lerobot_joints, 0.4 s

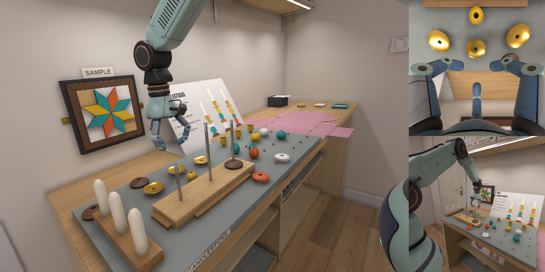R joints -10 42 80 -2 51 -49, 565 103 906, -1 0 -100, 50 87 -1, 51, tips 0 -34 135, 29 17 134, -29 17 135. Torso joints 287. Base. Camera 87 421 1109, 68 -67 -31, -72 -69 -9
{"j1.pos": -10.1, "j2.pos": 42.3, "j3.pos": 80.1, "j4.pos": -1.7, "j5.pos": 51.3, "j6.pos": -48.8, "grip.pos": 36, "thumb_x.pos": 0.0, "thumb_y.pos": -33.8, "thumb_z.pos": 134.6, "index_x.pos": 28.6, "index_y.pos": 16.7, "index_z.pos": 134.0, "middle_x.pos": -28.8, "middle_y.pos": 16.6, "middle_z.pos": 134.9, "t1.pos": 286.6, "forward.pos": 0.0, "left.pos": 0.0, "turn_left.pos": 0.0}

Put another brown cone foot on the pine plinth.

{"j1.pos": -17.0, "j2.pos": 49.8, "j3.pos": 69.2, "j4.pos": -2.4, "j5.pos": 54.5, "j6.pos": -41.6, "grip.pos": 36, "thumb_x.pos": 0.0, "thumb_y.pos": -33.9, "thumb_z.pos": 134.4, "index_x.pos": 28.3, "index_y.pos": 16.8, "index_z.pos": 134.1, "middle_x.pos": -29.0, "middle_y.pos": 16.9, "middle_z.pos": 135.0, "t1.pos": 286.6, "forward.pos": 0.0, "left.pos": -0.1, "turn_left.pos": 0.0}
